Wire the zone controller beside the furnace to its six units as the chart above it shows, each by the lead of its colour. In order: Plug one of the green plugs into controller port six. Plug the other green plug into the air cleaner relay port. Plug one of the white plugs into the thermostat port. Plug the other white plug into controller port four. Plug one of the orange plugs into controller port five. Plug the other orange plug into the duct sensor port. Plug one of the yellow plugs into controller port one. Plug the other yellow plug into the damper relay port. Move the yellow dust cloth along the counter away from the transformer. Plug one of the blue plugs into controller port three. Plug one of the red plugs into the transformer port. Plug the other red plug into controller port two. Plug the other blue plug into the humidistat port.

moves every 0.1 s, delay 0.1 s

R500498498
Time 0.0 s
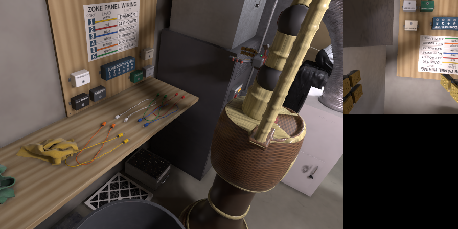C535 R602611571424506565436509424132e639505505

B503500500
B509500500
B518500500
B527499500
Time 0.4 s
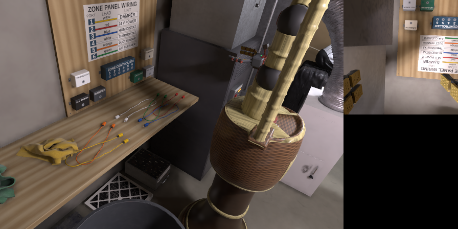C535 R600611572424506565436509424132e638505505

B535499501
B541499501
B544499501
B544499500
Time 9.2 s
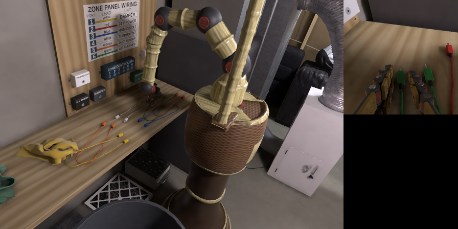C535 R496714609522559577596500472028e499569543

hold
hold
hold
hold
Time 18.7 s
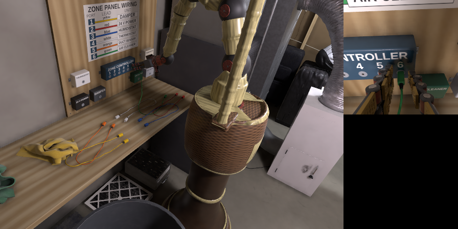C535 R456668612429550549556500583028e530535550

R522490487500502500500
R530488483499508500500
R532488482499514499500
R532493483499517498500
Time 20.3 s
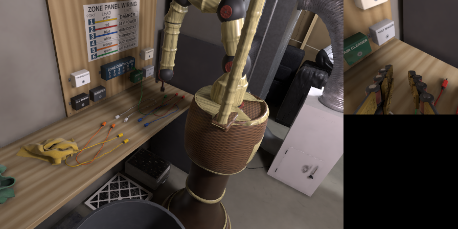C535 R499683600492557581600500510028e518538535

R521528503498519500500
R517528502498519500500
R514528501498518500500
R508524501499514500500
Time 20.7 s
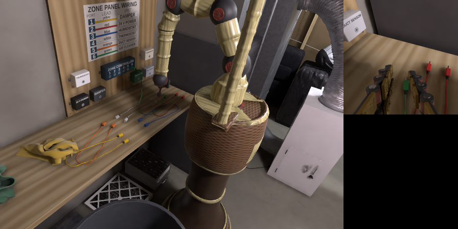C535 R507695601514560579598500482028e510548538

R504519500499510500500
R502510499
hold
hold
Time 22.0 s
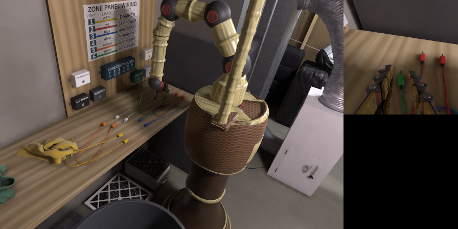C535 R508702602523560576596500471028e505556540

R504515511500498500500
R504516511500498501500
R503516507
R501514503
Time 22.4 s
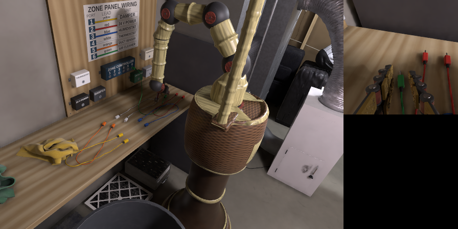C535 R509708605522560577596499472028e506562544

R501510501500499500500
R501506500
hold
hold
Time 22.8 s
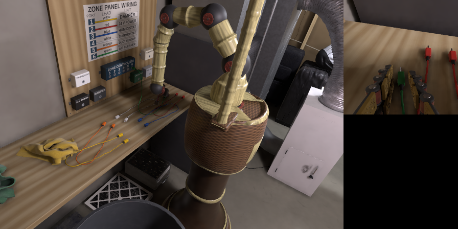C535 R509714606521560577596500473028e505567545

R501500500
R501500500500500500472
hold
hold
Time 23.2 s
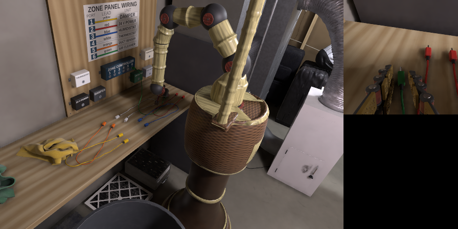C535 R509714606521560577596500473028e505567545

R501500500499500500500
hold
hold
hold
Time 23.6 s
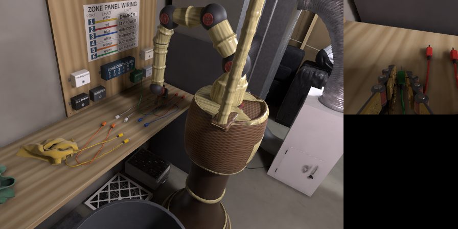C535 R509714606521560577596501473016e505567545

hold
hold
hold
hold
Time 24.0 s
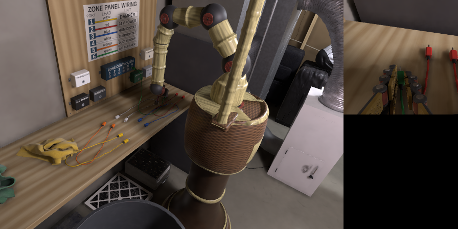C535 R509714606521560577596500474013e505567545

hold
R502487499500498500500
R502475499500496500500
R501465500500491500500
R501464500500486500500
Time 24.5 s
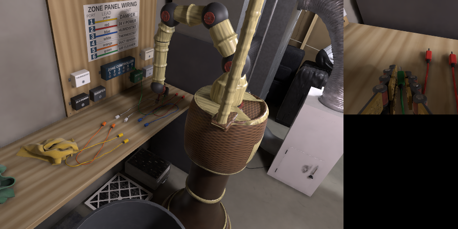C535 R509711606519560577597500476013e507563545

R499463501500483500500
R496464503500483500500
R492465505500482500500
R489467506500482500500
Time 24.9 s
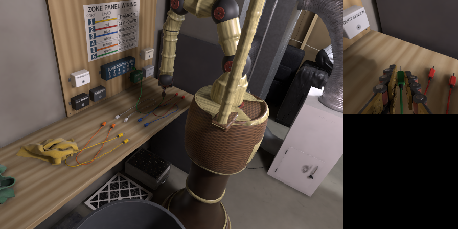C535 R508694606501561579600500499013e517548544

R485469507500482500500
R480472508500483500500
R476476511501482500500
R473481512500482501500
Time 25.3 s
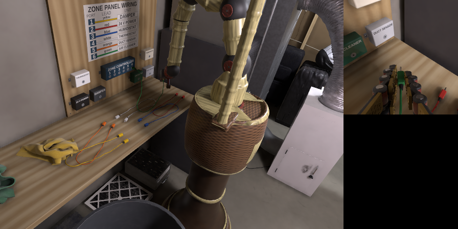C535 R502682610481561577597500525013e528536544

R470488513500482501500
R469495514500482500500
R471507514500482500500
R473515513500481501500
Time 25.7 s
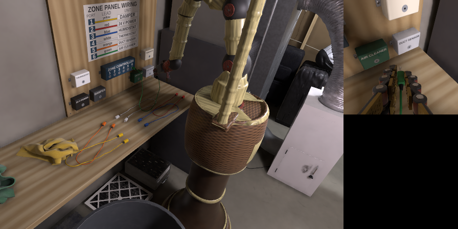C535 R490677616462561570587499549013e533533548

R477522511500481501500
R481526510499482501500
R485528508499482501500
R487528506500483500500
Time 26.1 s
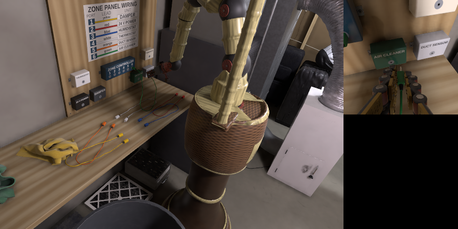C535 R479686622445561557572500570013e535542558

R489525505500487500500
R491520504500492500500
R495511502
R498503500500499501500
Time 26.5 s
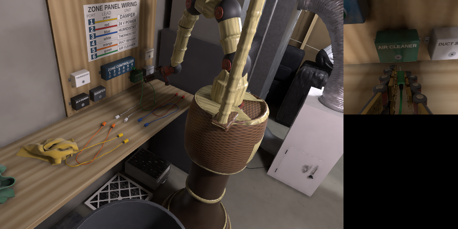C535 R475697625435561546557500582013e535553567

hold
R501498498500500500500
hold
R497497500
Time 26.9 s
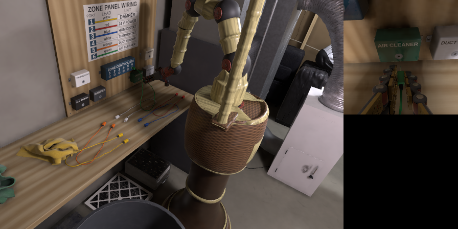C535 R474698625434561545557500582013e535554568

R493496502
R491496503
R491496503
R492497503
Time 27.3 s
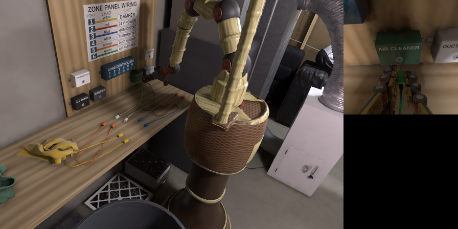C535 R472697626434561545557500582013e534554568

R493497503
R495498502
R495498502
R495498502
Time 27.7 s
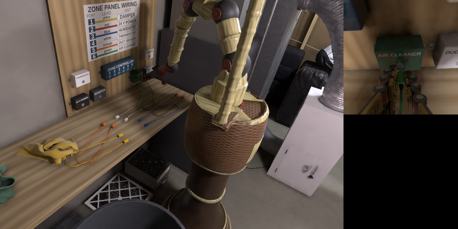C535 R469697628434561545557500582013e533555568

R496498502
hold
hold
R497498502502500504500
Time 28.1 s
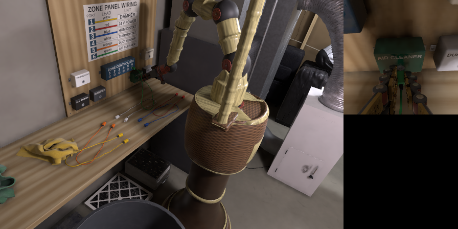C535 R467697629434561545556500583013e532555568

R494498503504500507500
R493498504506500508500
R493497504506500508500
R491497505
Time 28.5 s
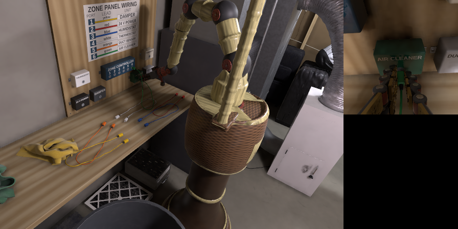C535 R467698629431555547557500582013e532559569

R490496506502500503500
hold
hold
R492496505499500498500
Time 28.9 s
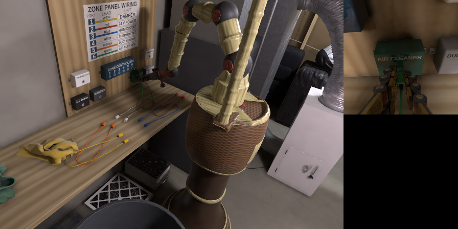C535 R467698629429552548557501582013e532561569

R494496504497500495500
R493496504
R493497503
R494498503501500501500
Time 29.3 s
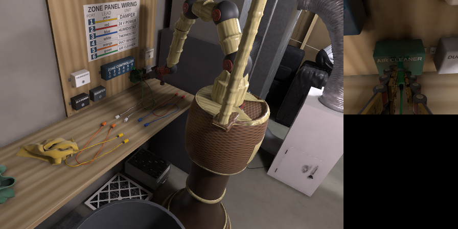C535 R466697630432557546557501582013e531558569

R495498503
hold
hold
R497498501
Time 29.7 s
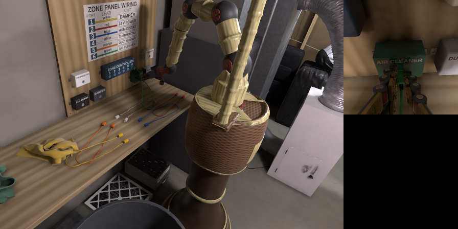C535 R465697630433557546557501582013e531558569

R500498500
R501498499
R502498499
hold
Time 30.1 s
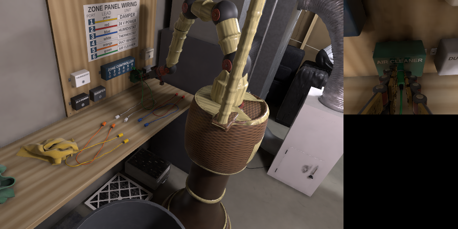C535 R465697630432557547557501582013e531558569

hold
R501497498500500500515
hold
hold
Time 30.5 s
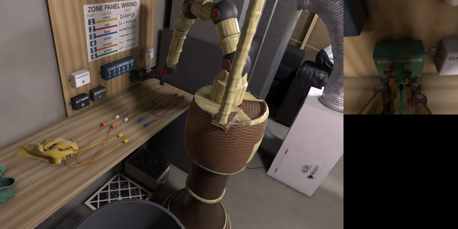C535 R466697630432557546557501582013e532558569

hold
hold
hold
R501499499
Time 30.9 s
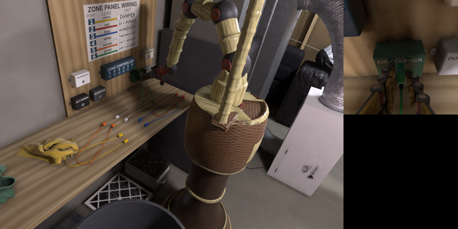C535 R466697630432557546557501582023e532558568

hold
hold
hold
hold
hold
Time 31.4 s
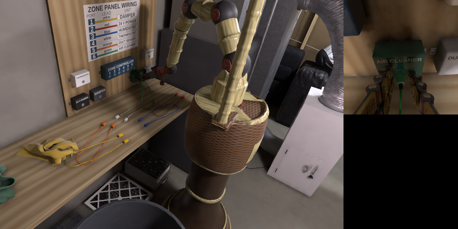C535 R466697630432557546557501582028e532558569

hold
R500497497
hold
R500497497
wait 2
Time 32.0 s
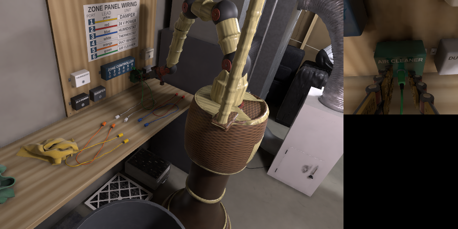C535 R466697630432557546557501582028e532557568

R511493492
R523487485500498500500
R533481479500492500500
R536478476500486500500
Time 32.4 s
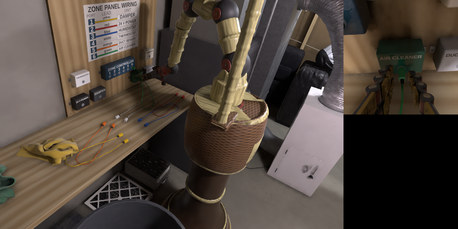C535 R470695626432557546556501583028e534554567

R537478474500482500500
R535480473500480500500
R528483468500479499500
R519485462500480499500
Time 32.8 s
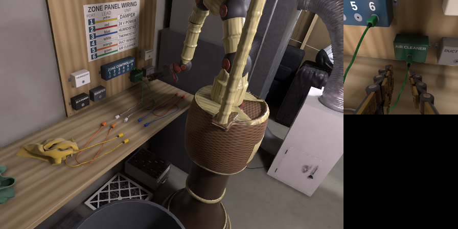C535 R485686615423557529536500593028e548545569

R505490456499480500500
R492496454499480500500
R481502455500479499500
R475504458500479500500
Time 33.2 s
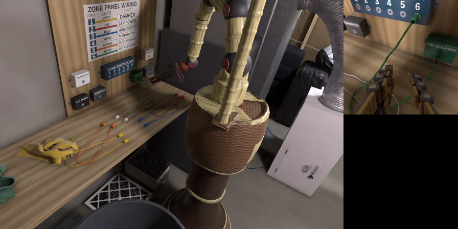C535 R487682598419558507509500600028e552540569

R473505460500480500500
R474506460500480500500
R474505460500480500500
R474506459500480499500
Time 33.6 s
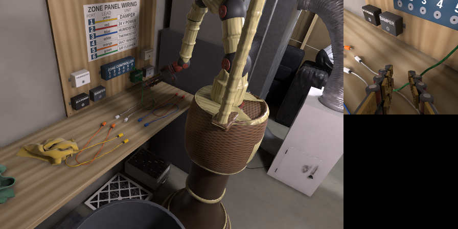C535 R475685583421558484480500598028e543543568

R473506459500480499500
R473505460500480500500
R474505460500481500500
R474505461500481500500
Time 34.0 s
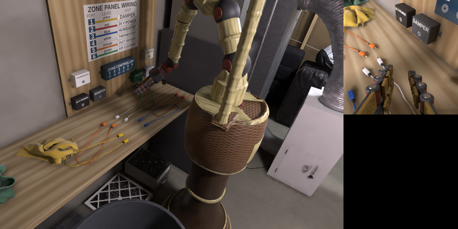C535 R463688567429559462453500588028e531547565

R475507460500481500500
R476509461500481500500
R478514464500481500500
R480519470501482500500
